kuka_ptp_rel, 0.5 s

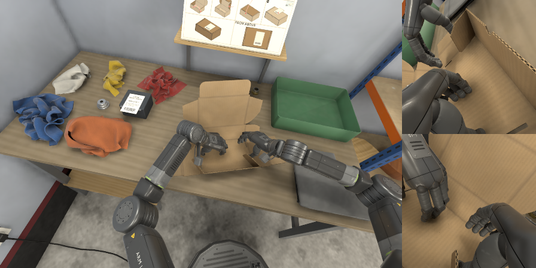R joints 69 40 -66 108 41 -60 56, 559 -76 49, 11 26 -96, 95 25 18, 57, tips 14 11 124, 21 83 125, 4 83 125, -12 83 122, -28 85 109. L joints 71 25 -57 76 84 -74 -53, 571 62 19, 12 1 -99, 1 100 1, 63, tips 15 -8 124, 21 -86 125, 4 -85 125, -13 -86 122, -27 -88 109. Torso joints 197. Base. Camera 211 214 734, 54 -14 -83, -16 -99 6

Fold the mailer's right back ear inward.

R: PTP_REL {A1 4.89, A2 9.10, A3 -0.82, A4 -9.54, A5 24.54, A6 6.18, A7 -28.89}
R: GRIP(56.4)
R: SET_thumb({thumb_x 0.5, thumb_y -0.9, thumb_z -0.1})
L: GRIP(66.4)
